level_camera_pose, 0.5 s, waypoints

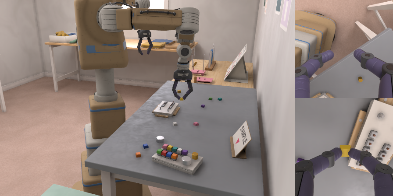R 174 457 1275, 0 100 0, -99 0 10, 9, tips 0 -11 145, 0 15 146. L -17 316 1753, 0 100 1, 83 0 56, 32, tips 0 24 147, 0 -24 147. Base. Camera 1378, 0 34 94, 100 1 0
R544614569500600500401500510009t500500500i500500500 L496579688500600501583500556032t500500500i500500500 B500500500

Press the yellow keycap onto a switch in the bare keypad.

R533615579499600500406499533000t500525484i500459474
